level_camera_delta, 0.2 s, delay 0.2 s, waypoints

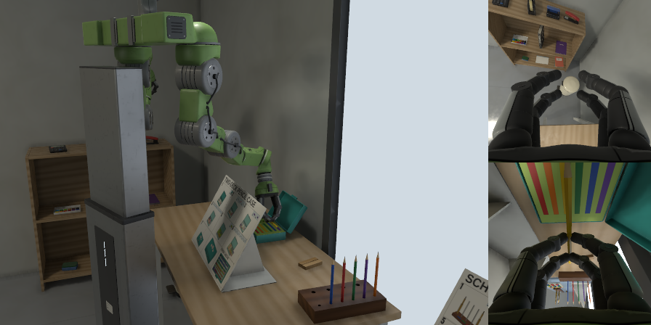R 106 629 1614, 13 90 -42, 95 1 31, 2, tips 19 -9 147, 18 9 147, -18 5 146, -18 -6 145. L -482 168 2155, -11 67 73, 90 -25 36, 25, tips 18 21 147, 18 -20 147, -18 -20 147, -18 20 147. Base. Camera 1489, 0 24 97, 100 0 0

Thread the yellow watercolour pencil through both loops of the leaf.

R495506505498499498498t500510495i500484493m500487494r500512494 L500500500500501501501t500500500i500500500m500500500r500500500 B500500500
